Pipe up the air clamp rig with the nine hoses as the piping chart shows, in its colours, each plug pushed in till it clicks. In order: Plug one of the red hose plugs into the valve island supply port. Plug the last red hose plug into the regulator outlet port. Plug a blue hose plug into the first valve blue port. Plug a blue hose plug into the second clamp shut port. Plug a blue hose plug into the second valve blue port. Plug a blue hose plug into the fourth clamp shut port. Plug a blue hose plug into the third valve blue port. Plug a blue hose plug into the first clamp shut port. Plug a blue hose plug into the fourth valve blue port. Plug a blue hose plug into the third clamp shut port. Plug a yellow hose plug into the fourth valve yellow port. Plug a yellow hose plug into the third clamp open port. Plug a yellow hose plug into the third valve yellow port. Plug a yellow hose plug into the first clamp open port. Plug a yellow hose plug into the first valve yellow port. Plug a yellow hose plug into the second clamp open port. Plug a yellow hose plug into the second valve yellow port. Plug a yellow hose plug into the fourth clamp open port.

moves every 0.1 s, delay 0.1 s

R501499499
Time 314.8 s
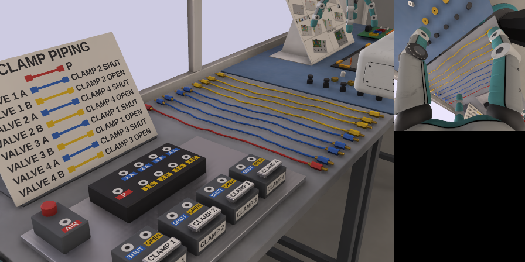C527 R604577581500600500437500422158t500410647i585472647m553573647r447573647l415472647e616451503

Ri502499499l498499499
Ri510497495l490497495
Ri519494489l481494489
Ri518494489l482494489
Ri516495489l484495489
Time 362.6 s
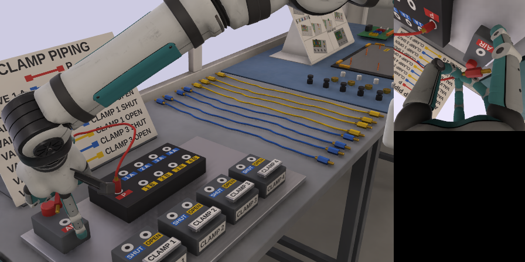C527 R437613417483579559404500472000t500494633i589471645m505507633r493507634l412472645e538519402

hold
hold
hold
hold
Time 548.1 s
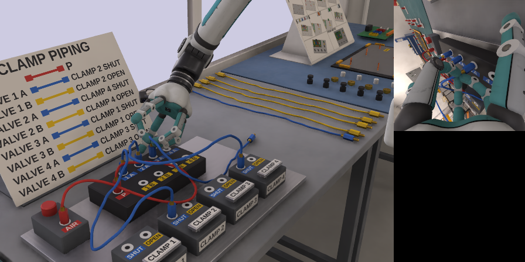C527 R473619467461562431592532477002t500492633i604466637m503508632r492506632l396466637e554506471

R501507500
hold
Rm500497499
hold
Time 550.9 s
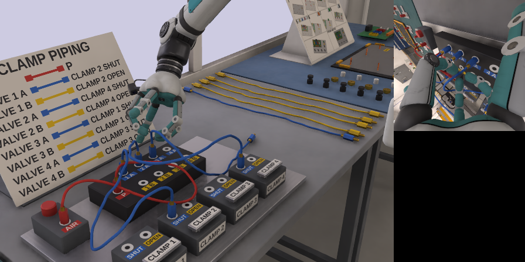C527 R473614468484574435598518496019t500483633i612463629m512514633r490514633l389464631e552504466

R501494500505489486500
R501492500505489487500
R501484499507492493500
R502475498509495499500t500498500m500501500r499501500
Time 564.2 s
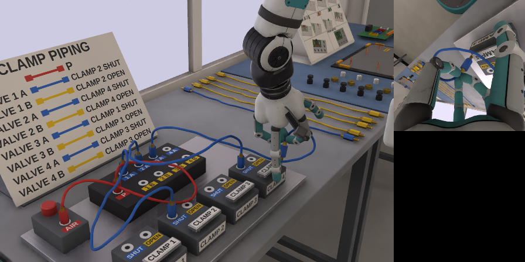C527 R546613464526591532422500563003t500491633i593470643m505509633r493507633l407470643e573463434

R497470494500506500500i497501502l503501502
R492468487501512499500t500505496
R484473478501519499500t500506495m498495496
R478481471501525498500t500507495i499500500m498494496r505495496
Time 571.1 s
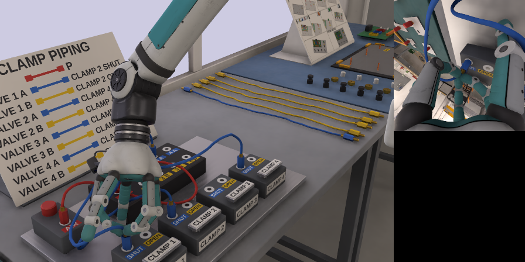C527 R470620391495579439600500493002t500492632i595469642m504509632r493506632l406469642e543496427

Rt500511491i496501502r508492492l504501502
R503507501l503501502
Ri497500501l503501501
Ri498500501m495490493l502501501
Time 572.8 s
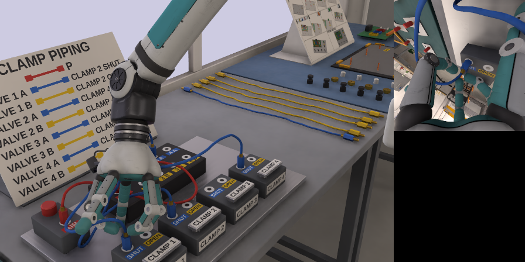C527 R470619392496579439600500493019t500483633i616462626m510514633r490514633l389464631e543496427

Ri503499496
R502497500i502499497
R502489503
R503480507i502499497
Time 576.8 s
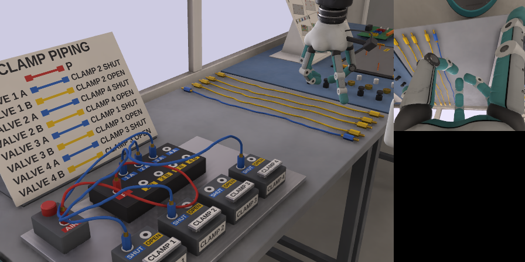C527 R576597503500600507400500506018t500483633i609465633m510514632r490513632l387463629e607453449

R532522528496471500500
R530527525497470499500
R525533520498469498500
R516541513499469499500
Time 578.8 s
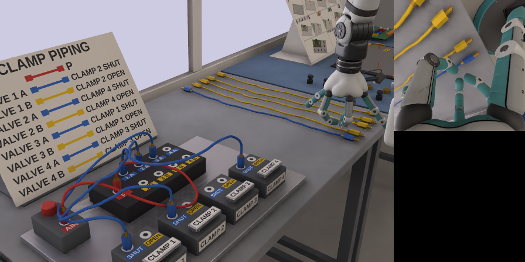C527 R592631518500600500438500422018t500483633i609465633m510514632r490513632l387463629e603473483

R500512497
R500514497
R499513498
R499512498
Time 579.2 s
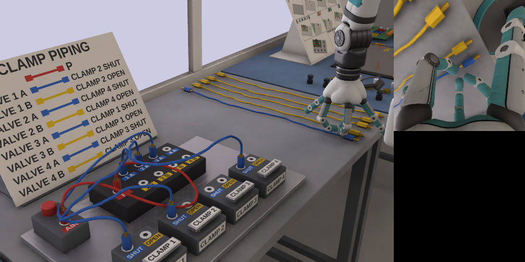C527 R592637517500600500438500422018t500483633i609465633m510514632r490513632l387463629e602477486

R500510498501501501500
R499506497
R498502496500500500500
R498501495
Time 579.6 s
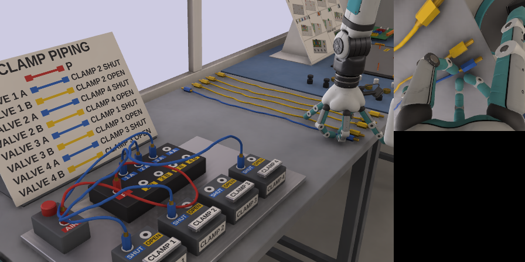C527 R591640516500600500437500422018t500483633i609465633m510514632r490513632l387463629e600480488

R498501496
R499502497
R500503498
hold
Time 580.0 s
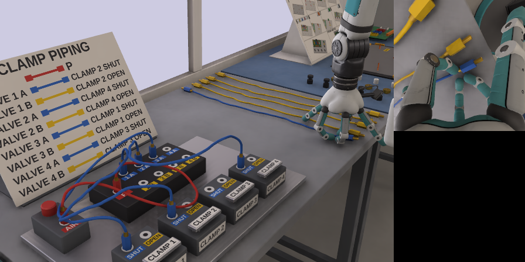C527 R590641515500600500437500422017t500484632i609465633m510514632r490513632l387463629e600480488

hold
Rt500501501m499499501r501499501
Rt500504501m497497501r503497501
Rm497496500
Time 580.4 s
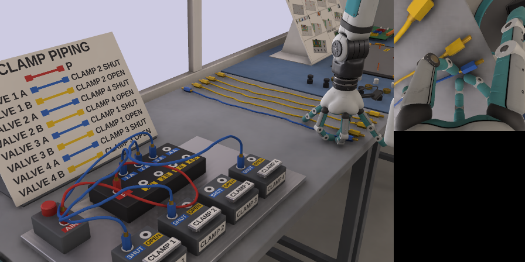C527 R590641515500600500437500422015t500485632i609465633m509513632r491512632l387463629e600480488

Rt500505500m497496500r503496500
R501501500t500505500m497496500r503496500
Rt500505500m497496500r503496500
Rt500505500m497496500r503496500
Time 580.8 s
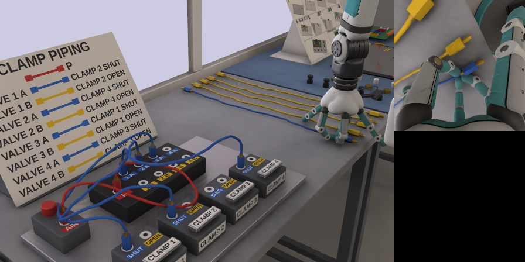C527 R590641515500600500437500422005t500490633i609465633m507509633r493508633l387463629e600480488

Rt500499500m500500499r504495501
Rt500502498m498498498r502498498
Rt500507495i501499499m496494495r504495495l504501503
Rt500512492i498500501m493491493r506493492l506502505
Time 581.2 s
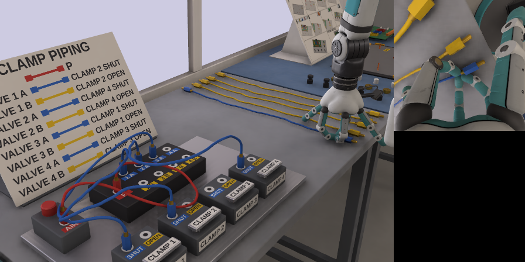C527 R590641515500600500437500422004t500490633i609465633m506508633r494507633l388463630e600480488

Rt500512491i495501504m493491492r507492492l506502505
Ri494502505l506502505
R501498499i496501503l506502505
R501494499i497501502l506502505
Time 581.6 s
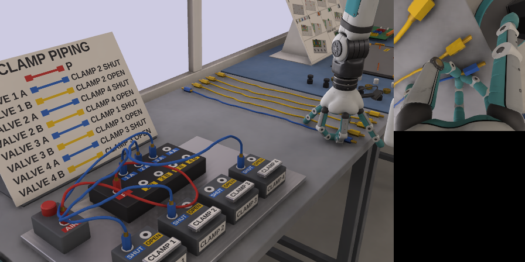C527 R590641515500600500437500422002t500492633i602467638m505508632r494507633l394465635e600480488

R501491499t500509493m495492494r506493494l506502505
R501489500t500506495i497501502m497495496r504495495l506502504
R501488500t500505496i496501502m497496497r504496496l506502504
R500489500l505502503
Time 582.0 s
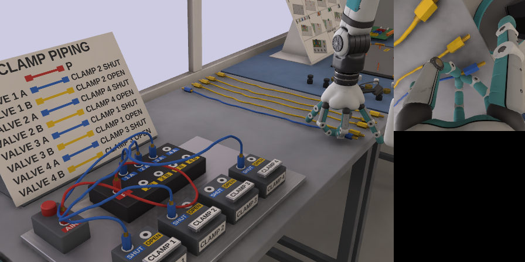C527 R590636515500600500437500422003t500491633i599468641m505508633r494507633l401468640e601477485

R500491499i497501502l505502503
R501494499i496502502
R501497499l504501502
hold
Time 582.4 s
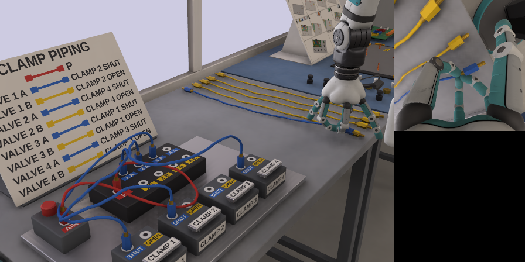C527 R590634515500600500437500422003t500491633i593470643m505508633r494507633l407469643e601475484

Ri497501501l503501501
Ri496501502l503501501
R500497499500501500500l503501501
R499490497500507500500
R497480495500515500500
R494470492500523500500
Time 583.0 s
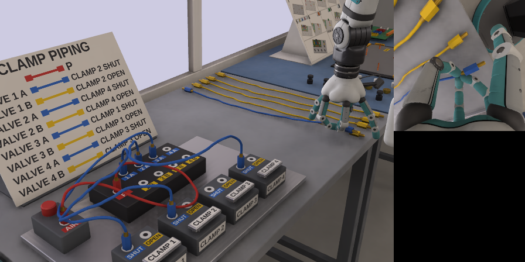C527 R590631514500600500431500427003t500491633i589471645m505508633r494507633l411471645e602471480

R490463489500529500500t500507495m497495496r505495495
R487463485501531500500t500508494m496494495r505494495
R484466482501532500500t500509493m496493494r506493494
R482468479501532501500t500510492m495492493r506492493
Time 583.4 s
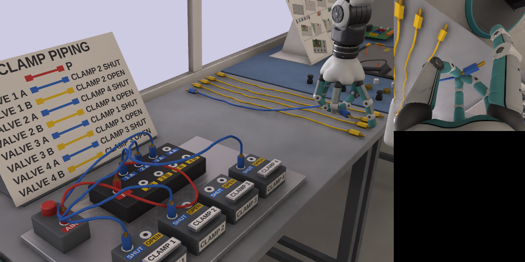C527 R585616509500600501407501464002t500492633i589471645m505508633r494507633l411471645e603460465

R480470477501532501500t500511491r507492492
R479471475501532501500m494491492r507491492
R478471475501533500500
R478472475501533500500
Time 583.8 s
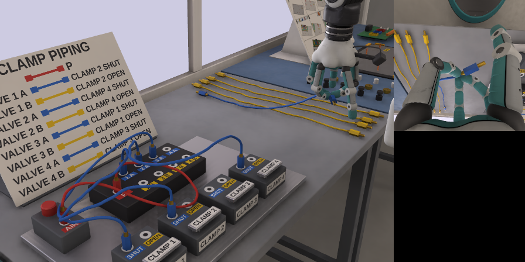C527 R575602498501600504401500512002t500492633i589471645m505508633r494507633l411471645e605453448

R478472475501532500500
R479472475501532500500
R478472475501532499500
R477474477501532499500
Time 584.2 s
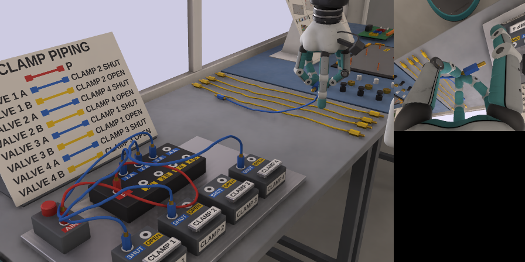C527 R566590487504600505419500558002t500492633i589471645m505508632r494507633l411471645e610449435

R475476479502532498500
R472480482502532496500
R469484486502532495500
R467489490502532493500
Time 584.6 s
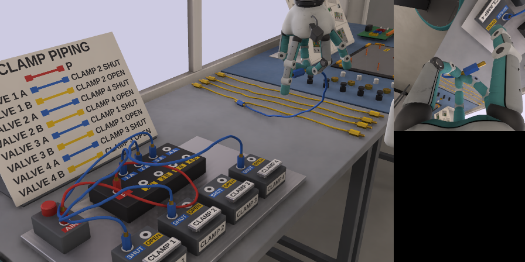C527 R554580478512599506456500590002t500492633i589471645m505508632r494507633l411471645e608449432

R464492493502531491500
R462495496501530489500
R461498498500530489500
R461499498498530489500
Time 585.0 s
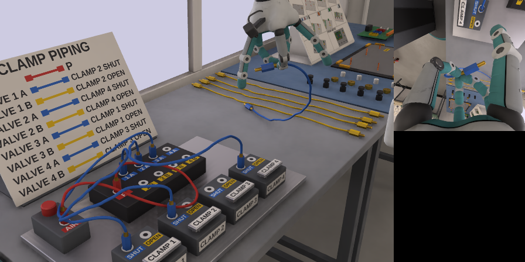C527 R538577474528596500502500600002t500492633i589471645m505508632r494507633l411471645e589455439

R462498498497530489500
R462498498497530493500
R461498498498530497500
R461498498500531500500
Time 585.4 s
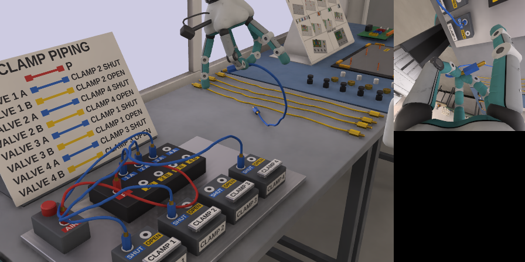C527 R520576473537591481547500588002t500492633i589471645m506508632r495507633l411471645e573466447

R460498497502531503500
R459498497502532503500
R459498497500532501500
R459502498498532500500
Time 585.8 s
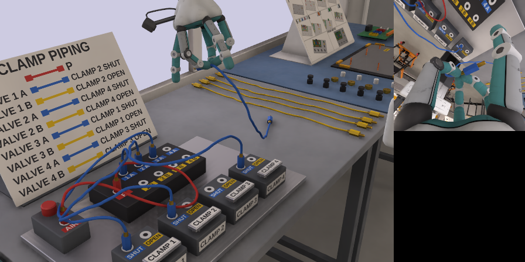C527 R501576471523592468583499556002t500492633i589471645m506507632r495507633l411471645e567473451

R461508498495530499500
R467521498491526499500
R475534499489520499500
R487542500489512499500
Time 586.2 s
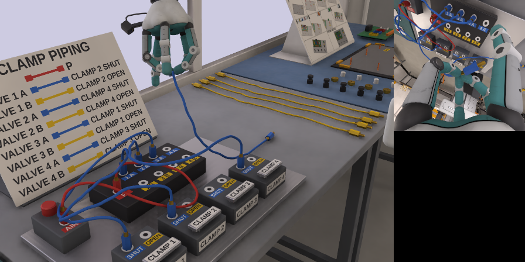C527 R484583469510587452598499518002t500492633i589471645m506507632r495507633l411471645e558485457

R497542500490506501500
R501531501491506508500
R503518501491510514500
R504511500491515518500
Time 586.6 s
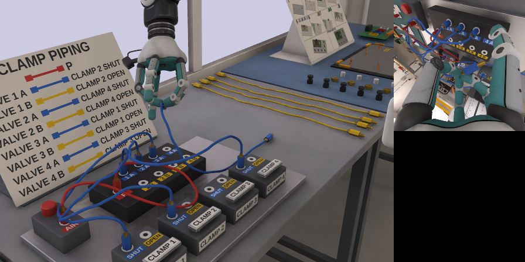C527 R480598468498579438600507505002t500492633i589471645m506507632r495507633l411471645e556493464

R503512500490517520500
R502518501488516517500
R502524501487513512500
R502525500490508506500
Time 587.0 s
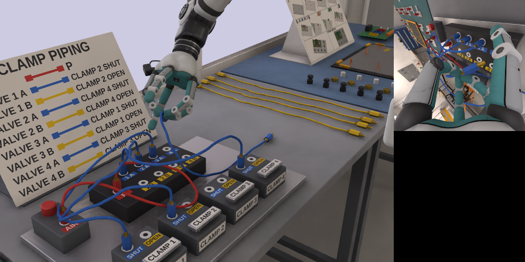C527 R480605468465563430593529479001t500492633i589471645m506507632r495507633l411471645e560494470

R502522500495503502500t500510492m494493494r505493493
R502515500499501501500t500507495i499500500m496495496r504496496l501501501
R502509500t500506496m497496497r503496497
hold
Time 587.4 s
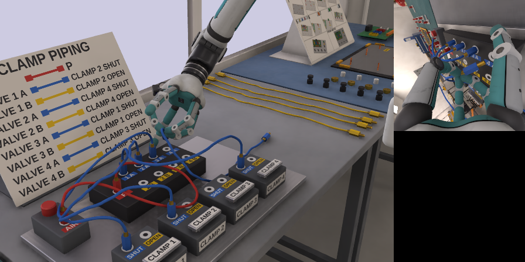C527 R480613468459556428591531473002t500491634i588471646m506507632r495507633l411471645e558500473

Rt500506495i501500500
hold
hold
Rl499500499
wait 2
R502499501
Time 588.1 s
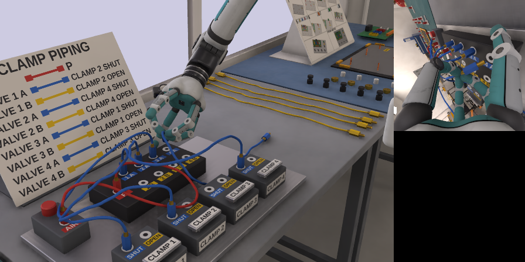C527 R480614468459557428591531473002t500491634i589471646m506507633r495507633l411472645e558501473

hold
hold
hold
R501503503
R501507505
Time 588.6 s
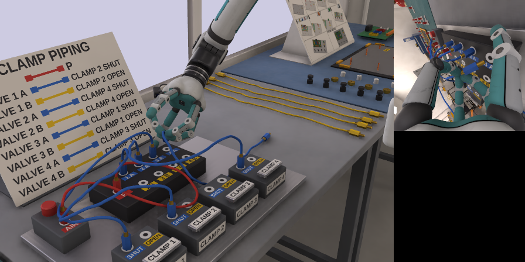C527 R480614469459557428591531473002t500491634i589471646m506507633r495507633l411471645e558501473

R502507502499500500500
R502505497
R503504495
R503504495
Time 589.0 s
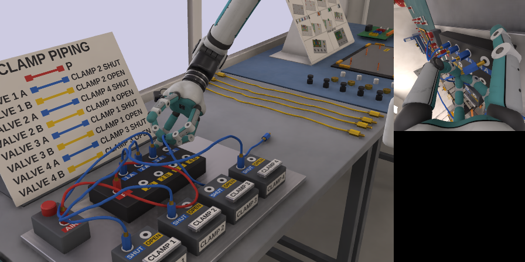C527 R480618469459556428591531472002t500491634i589471646m506507633r495507633l411471645e557504474

hold
R501501500
R501501502
R501501504
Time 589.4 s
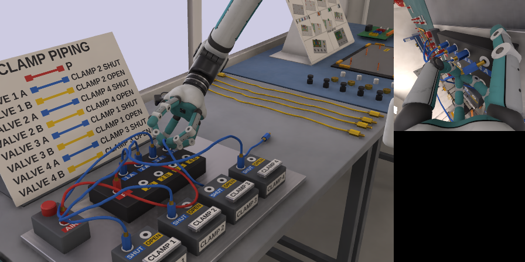C527 R481619468459556428591531472002t500491634i589471646m506507633r495507633l411471645e557505474

R501498506
R501496507t500508494m496495496r504495495
R501496509t500509493m495494495r505494494
R501497509t500510492m495493494r505493494
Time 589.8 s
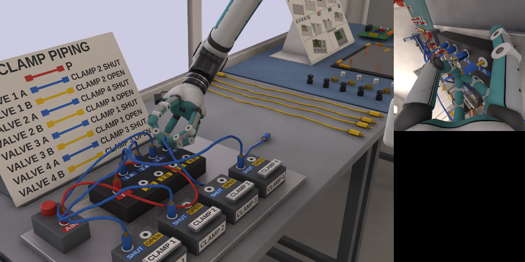C527 R480618470459556428591531473002t500491634i589471646m506508633r494507633l411471645e557505475

R501498509501500500500t500511491m494492493r506493493
R501499509502500500500t500511490r507492492
R501500509503499500500t500512490m494492493
R501500508504499500500
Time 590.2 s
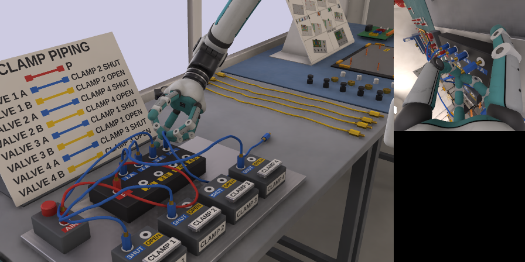C527 R480617473459557429591531473001t500492633i589471646m505507632r494506632l411471645e558504475

R501500508504499499500
R502500508504498499500
R501501505
R501501502
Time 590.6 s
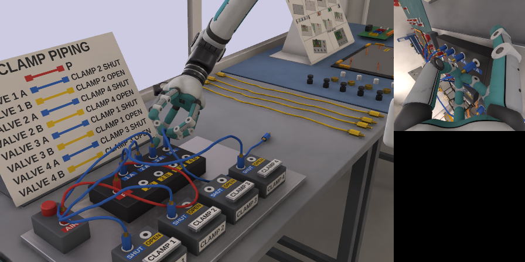C527 R480617476462561431592532477001t500492633i589471646m505508632r494507633l411471645e558504475

R502501500t500511491
Rt500508493i502499499m496493495r505494495l499499500
Rt500505496i505498497m498496497r504496497l496498498
R501500501t500504497i508497495m498497498r503497498l492497496
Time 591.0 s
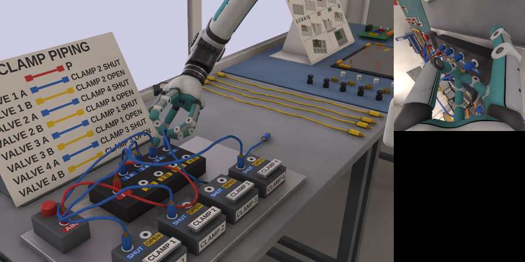C527 R481617476462561431592532477001t500492633i590471645m505508632r494506633l410471645e558504475

Ri510497494l490497494
R501503500i509497494l491497494
R502505500i507498496l493498496
R502507500i505499497l495498497
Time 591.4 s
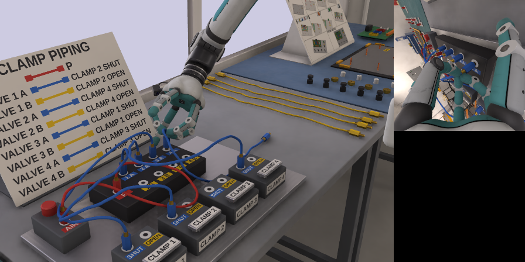C527 R480618476462561431592532477002t500491634i600467639m504508633r493506633l400468639e558505476

R501508500i503499498
R501509500
R501509500
hold
